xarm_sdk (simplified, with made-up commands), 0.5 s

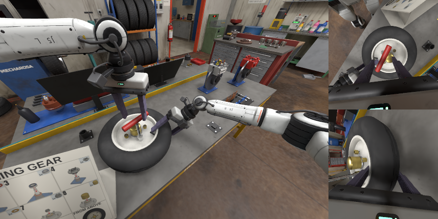R 497 18 877, -9 70 -71, 9 -71 -70, 94. L 443 112 1065, 2 0 -100, 14 99 0, 66. Base. Head 0 43. Camera 153 0 1366, 73 0 -68, 0 -100 0
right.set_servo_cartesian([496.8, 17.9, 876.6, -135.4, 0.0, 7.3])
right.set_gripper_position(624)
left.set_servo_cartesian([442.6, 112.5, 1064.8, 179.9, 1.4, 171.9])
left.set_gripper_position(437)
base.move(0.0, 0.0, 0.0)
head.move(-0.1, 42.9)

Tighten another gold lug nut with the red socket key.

right.set_gripper_position(558)
left.set_servo_cartesian([441.7, 112.9, 1064.7, 179.9, 1.6, 236.7])
